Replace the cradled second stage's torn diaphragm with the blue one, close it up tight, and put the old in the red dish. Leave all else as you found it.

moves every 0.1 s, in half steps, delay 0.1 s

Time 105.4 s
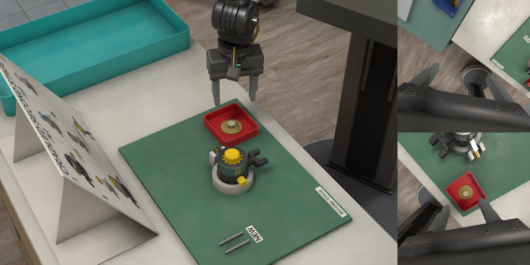C545 R513734508500600500401500485074e475642549 L596701417500600500420500560110e651623446

R535448527
R528464519
R519478514
R510490508
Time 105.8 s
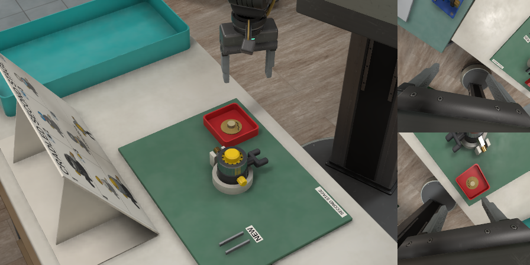C545 R520723513500600500401500485080e478632553 L596701417500600500420500560110e651623446

R504496502
hold
hold
hold
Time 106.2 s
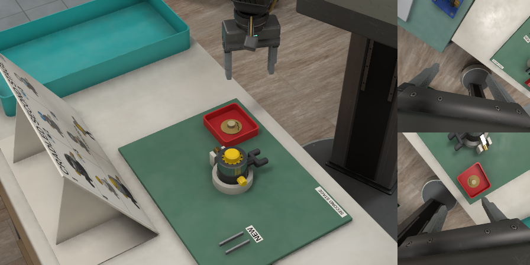C545 R521723513500600500401500485080e478631553 L596701417500600500420500560110e651623446

hold
hold
hold
hold
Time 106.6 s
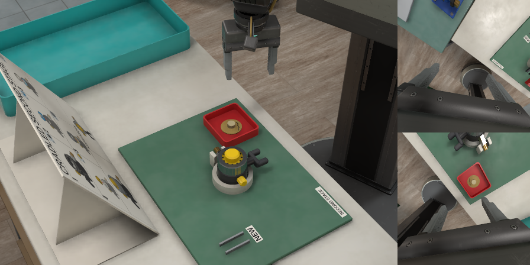C545 R521723513500600500401500485080e478631553 L596701417500600500420500560110e651623446

hold
hold
hold
hold
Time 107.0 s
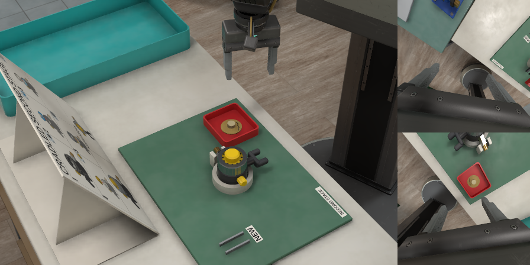C545 R521723513500600500401500485080e478631553 L596701417500600500420500560110e651623446

done
